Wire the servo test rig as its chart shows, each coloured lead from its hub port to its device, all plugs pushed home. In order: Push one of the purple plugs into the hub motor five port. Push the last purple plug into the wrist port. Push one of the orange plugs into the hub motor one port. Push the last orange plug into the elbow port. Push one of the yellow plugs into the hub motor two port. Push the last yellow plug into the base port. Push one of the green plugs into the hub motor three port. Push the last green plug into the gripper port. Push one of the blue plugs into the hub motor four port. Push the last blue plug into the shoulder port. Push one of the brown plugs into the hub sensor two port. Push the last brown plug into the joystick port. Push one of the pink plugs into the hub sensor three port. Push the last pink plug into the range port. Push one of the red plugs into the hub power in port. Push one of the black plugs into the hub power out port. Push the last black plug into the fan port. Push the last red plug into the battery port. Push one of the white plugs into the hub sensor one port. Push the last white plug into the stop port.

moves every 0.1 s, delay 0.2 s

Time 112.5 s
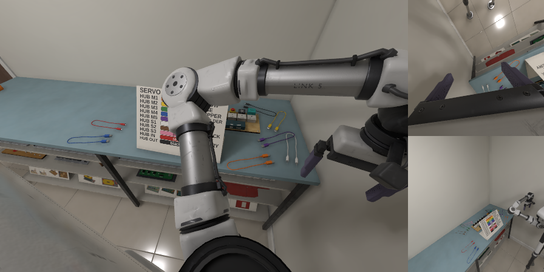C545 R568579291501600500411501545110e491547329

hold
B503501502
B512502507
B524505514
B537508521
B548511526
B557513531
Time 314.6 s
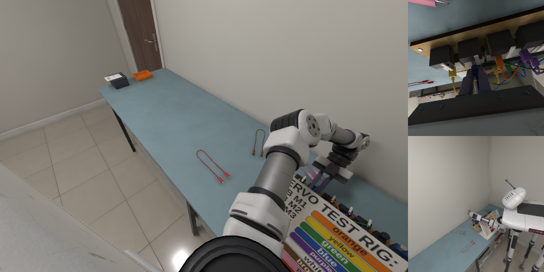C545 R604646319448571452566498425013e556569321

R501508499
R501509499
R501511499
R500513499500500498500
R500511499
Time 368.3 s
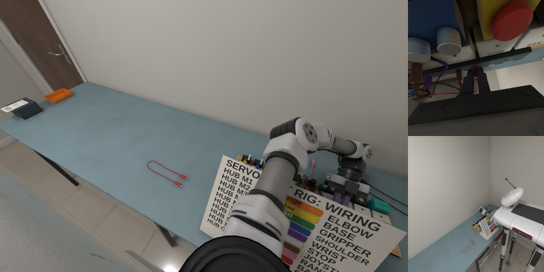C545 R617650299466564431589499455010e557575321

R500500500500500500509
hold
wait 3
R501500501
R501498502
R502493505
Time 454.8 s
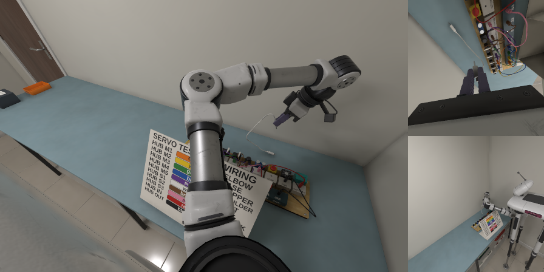C545 R567599364469592523443501418010e498549331

R489505496499494500500
R492504497500496500500
hold
hold
R500500500
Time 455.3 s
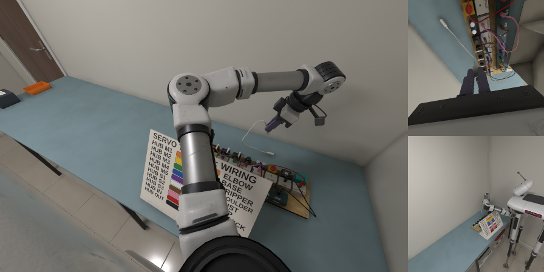C545 R560603360467593517454500411010e492551330

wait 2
R500501499
R499506498500498501500
R498514495501493502500e504498500
R496524491501488504500e508493499
R493532487502483506500e512490499
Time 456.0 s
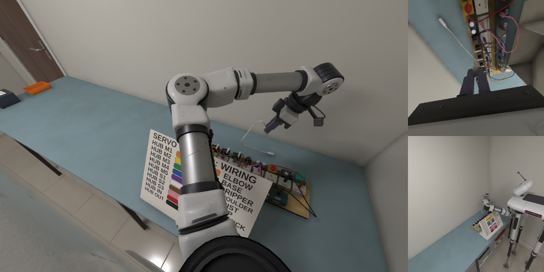C545 R559604360467593517455501411010e491551330

R488537483501478508500e516490499
R485541480501473509500e519490499
R481542477500468510500e521491499
R478540476499463511500e521495500
R475537476497461512500e518498500
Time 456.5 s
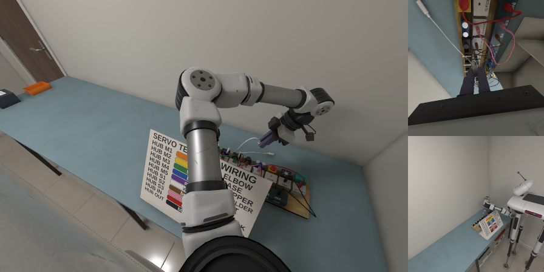C545 R555620353452588506486499401010e498547330

R475533477496460511500e514501501
R477527480495462510500e508502501
R481521484495466508500e503504502
R485515489495472506500e500505502
R489510493496481504500e498503501
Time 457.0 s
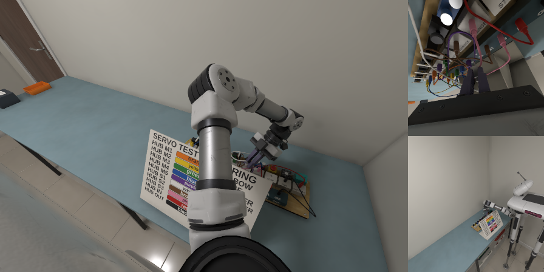C545 R543638341444576466550498413010e506546330

R494505497498489502500e499502501
hold
R500500500
hold
hold
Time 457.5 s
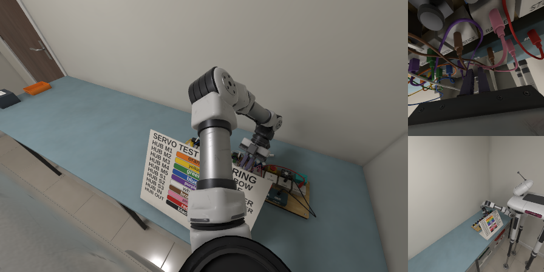C545 R538643338453570446574498433010e506548330

hold
hold
hold
hold
R500495500
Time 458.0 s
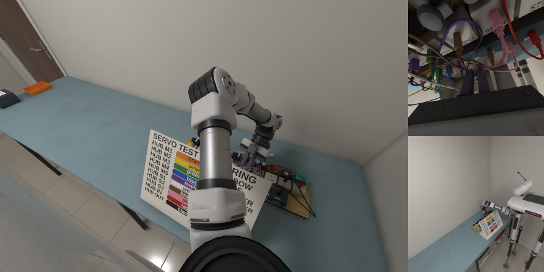C545 R539643338453570446573498432010e506548330

R500490500e494499499
R500483500499500500500e488500499
R500479499e485501499
R500477498e485500499
R499481496e485501499
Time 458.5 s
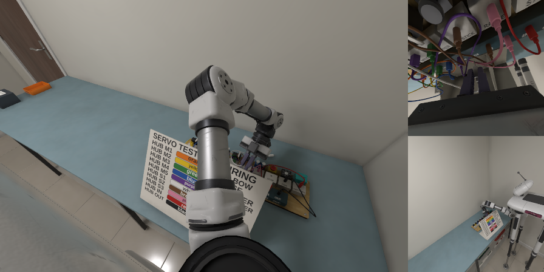C545 R539639338453570446573497432010e503547330

R499487497e488503500
R499492498e491505501
R500495499
hold
hold
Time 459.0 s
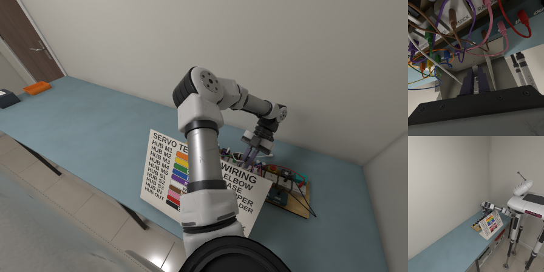C545 R538631337453570446573497432010e497548330

hold
R500500500
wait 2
R500505496
R500511492
R500517492
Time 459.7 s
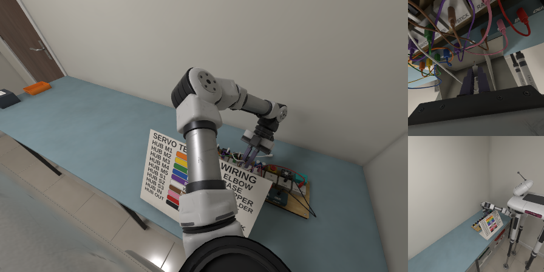C545 R538630337453570446573497432010e496548330

R500520495
R500521498
R500521499
R500519500
R500517500
